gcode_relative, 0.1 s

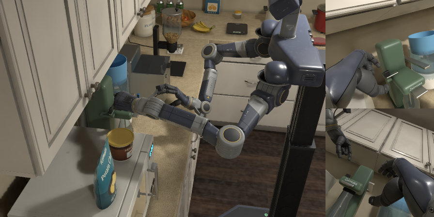R 556 31 1192, 92 39 -11, 10 4 99, 70, tips 15 4 125, 21 89 125, 4 89 125, -13 89 121, -28 92 108. L 676 234 1284, 35 -53 -77, -85 16 -50, 33, tips 15 -14 124, 15 -80 125, 6 -43 74, -10 -40 66, -21 -39 60. Camera 273 1506 2177, 15 -81 -57, -98 -18 -1

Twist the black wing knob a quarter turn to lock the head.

T1 G91 G1 X-0.1 Y0.3 Z0.0 A0.0 B0.0 C0.0 S69.5
T2 G91 G1 X-2.1 Y0.9 Z1.0 A0.5 B-0.7 C-0.5 S39.2
